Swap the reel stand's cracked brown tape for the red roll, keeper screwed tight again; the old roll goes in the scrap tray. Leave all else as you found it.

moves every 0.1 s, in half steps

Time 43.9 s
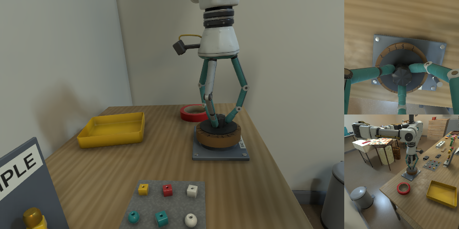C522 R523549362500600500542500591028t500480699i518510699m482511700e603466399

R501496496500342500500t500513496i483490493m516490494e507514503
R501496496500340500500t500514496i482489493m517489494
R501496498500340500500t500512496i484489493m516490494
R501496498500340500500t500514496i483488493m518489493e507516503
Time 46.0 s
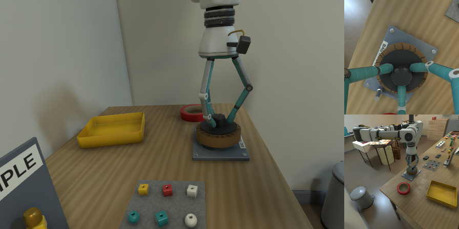C522 R523549362500600500404500529036t500476700i521512700m479513700e603471400

R500496497501656498500t500496500i503502500
R501498496500658500500t500498500e507486498
R500498497500658500500m500500499
R500498497502658501500
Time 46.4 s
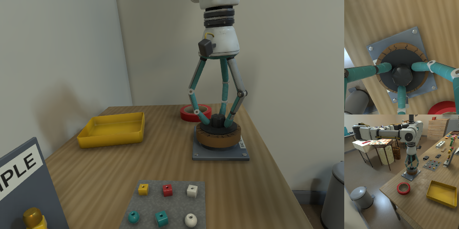C522 R523549362500600500457500590042t500473700i523514700m476514700e603468400

R500496497502658501500e505484497
R500498497500660500500
R500498497500660500500
R500498497500660500500e505484497
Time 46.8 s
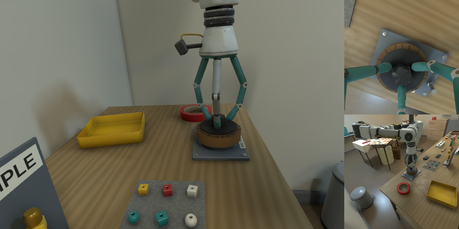C522 R523548362500600500528500596042t500473700i524514700m477514699e603466399

R500498497500660500500
R500496497500658500500
R501498496500658500500
R500498497500658500500
